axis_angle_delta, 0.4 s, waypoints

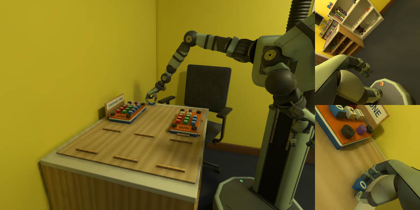R 405 -639 24, 0 0 -100, 79 -61 0, 23, tips 12 22 105, 20 58 105, 5 57 105, -9 34 55. L 358 237 151, 1 0 -100, 86 -50 1, 35, tips 12 -15 104, 20 -63 105, 6 -63 105, -9 -34 56. Base. Camera 948 436 433, -45 -83 -33, -88 48 0

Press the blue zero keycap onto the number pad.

right position: 0.1 0.0 0.0; gripper: 0.6; thumb: 0.1 0.9 -0.2; index: 0.0 -0.4 0.0; middle: 0.0 -0.4 -0.1; ring: 0.0 0.0 0.0
left position: 0.0 0.0 0.0; gripper: 3.5; thumb: 0.0 0.0 0.0; index: 0.0 0.0 0.0; middle: 0.0 0.0 0.0; ring: 0.0 0.0 0.0
base: 0.0 0.0 0.0
